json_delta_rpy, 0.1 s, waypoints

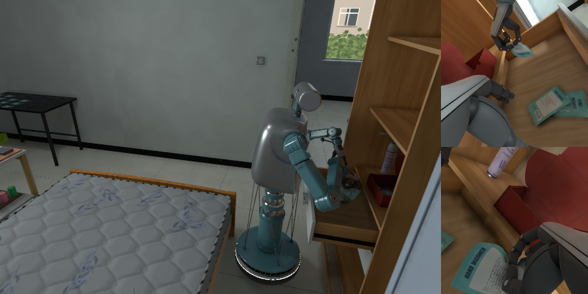R 428 -50 185, 9 2 -100, 97 23 9, 0, tips 17 35 107, 22 50 108, 6 45 63. L 390 214 202, 0 0 -100, -47 88 0, 96, tips 15 12 123, 21 -106 124, 4 -106 125. Base. Camera -20 -1565 1118, -19 88 -44, 98 22 1

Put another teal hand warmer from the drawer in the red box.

{"right": {"position": {"x": 6.4, "y": 3.5, "z": 14.0}, "rotation": {"roll": -0.2, "pitch": 0.7, "yaw": 0.0}, "thumb": {"thumb_x": 1.6, "thumb_y": 6.0, "thumb_z": -2.7}, "index": {"index_x": -0.9, "index_y": -5.5, "index_z": -3.5}, "middle": {"middle_x": 0.0, "middle_y": 0.0, "middle_z": 0.4}}, "left": {"position": {"x": 0.7, "y": 0.0, "z": 0.3}, "rotation": {"roll": 0.1, "pitch": 0.0, "yaw": 0.6}}, "base": {"forward": -0.3, "left": -0.7, "turn_left": 0.0}}
